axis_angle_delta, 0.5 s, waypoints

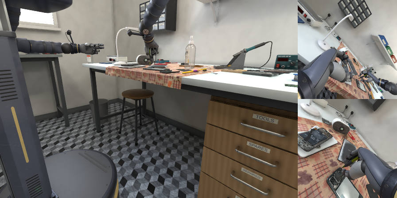R 587 -109 817, 18 8 -98, 92 35 19, 23, tips 16 28 124, 23 65 126, 6 66 126, -10 40 66, -21 39 59. L 470 231 905, 29 -96 0, -96 -29 0, 35, tips 15 -22 124, 24 -72 125, 6 -72 125, -10 -40 66, -22 -39 59. Base. Camera -222 -693 856, 77 56 -29, 59 -81 0

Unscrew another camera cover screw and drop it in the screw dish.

right position: -0.1 0.2 -1.0; rotation: 0.00 0.02 -1.00 36.7; gripper: 2.3; thumb: 0.0 -0.1 0.0; index: 0.0 0.0 0.0; middle: 0.0 0.0 0.0; ring: 0.0 0.0 0.0; little: 0.0 0.0 0.0
left position: 0.2 0.0 -0.1; rotation: 0.12 0.99 -0.01 0.1; gripper: 3.5; thumb: 0.0 0.0 0.0; index: 0.0 0.0 0.0; middle: 0.0 0.0 0.0; ring: 0.0 0.0 0.0; little: 0.0 0.0 -0.1
base: 0.0 0.0 0.0
